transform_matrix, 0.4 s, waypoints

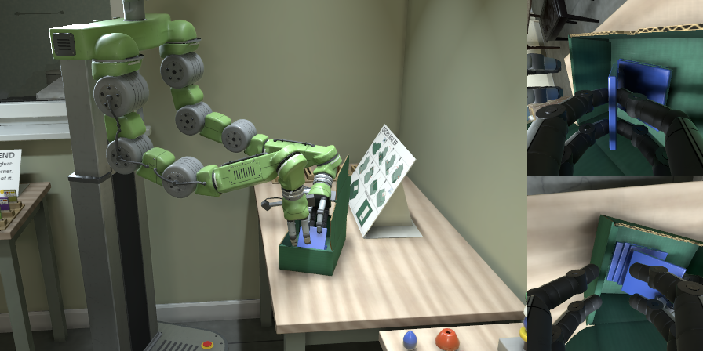R 567 -136 893, 6 30 -95, -29 92 27, 30, tips 18 -23 147, 18 23 147, -18 23 147, -18 -23 147. L 584 -29 862, 0 -76 -65, 0 65 -76, 1, tips 18 6 146, 18 -11 146, -18 -10 146, -18 7 145. Base. Camera 897 -1545 1599, -28 90 -34, 96 29 -2
right matrix: -0.956 -0.288 0.056 0.567 -0.259 0.918 0.300 -0.136 -0.138 0.272 -0.952 0.893; gripper: 0.030; thumb: 0.018 -0.023 0.147; index: 0.018 0.023 0.147; middle: -0.018 0.023 0.147; ring: -0.018 -0.023 0.147
left matrix: -1.000 0.003 0.001 0.584 0.002 0.646 -0.763 -0.029 -0.003 -0.763 -0.646 0.862; gripper: 0.001; thumb: 0.018 0.006 0.146; index: 0.018 -0.011 0.146; middle: -0.018 -0.010 0.146; ring: -0.018 0.007 0.145
base: 0.000 0.000 0.000

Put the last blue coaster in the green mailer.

right matrix: -0.956 -0.289 0.056 0.567 -0.260 0.918 0.299 -0.136 -0.138 0.272 -0.952 0.893
left matrix: -1.000 0.005 0.002 0.584 0.002 0.660 -0.751 -0.026 -0.005 -0.751 -0.660 0.858; gripper: 0.000; thumb: 0.018 -0.001 0.143; index: 0.018 -0.001 0.141; middle: -0.018 -0.001 0.142; ring: -0.018 -0.001 0.142
